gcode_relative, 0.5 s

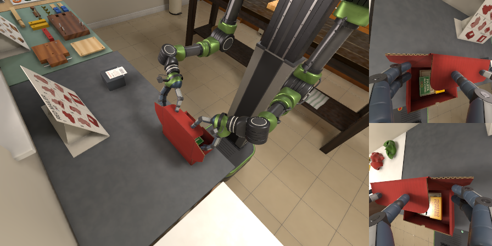R 574 -98 217, 48 42 -77, 12 -90 -41, 83, tips 0 -51 145, 12 50 147, -12 49 147. L 574 109 218, 48 -41 -77, -12 -91 41, 79, tips 0 50 146, 12 -46 147, -12 -46 147. Base. Camera 926 355 864, -43 -42 -80, -77 63 8

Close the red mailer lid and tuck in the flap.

T1 G91 G1 X0.4 Y-0.7 Z4.5 A-6.8 B-1.1 C-1.9 S80.6
T2 G91 G1 X0.4 Y0.4 Z5.3 A6.7 B-1.2 C1.1 S83.5
